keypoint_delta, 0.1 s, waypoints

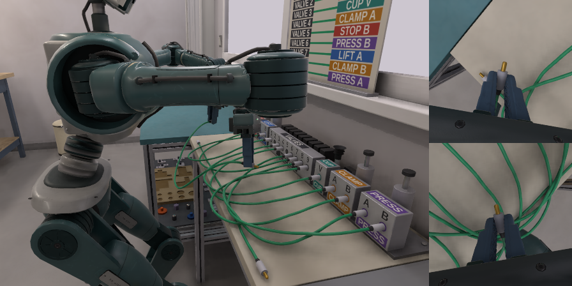R 86 283 639, 3 97 -25, -32 -23 -92, 12. L -9 285 1050, -7 97 24, 69 22 -69, 12. Base. Camera 1184, 0 34 94, 100 0 0

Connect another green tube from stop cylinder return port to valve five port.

R520500551513499515527508534 L528499524515499493536507482 B500500500
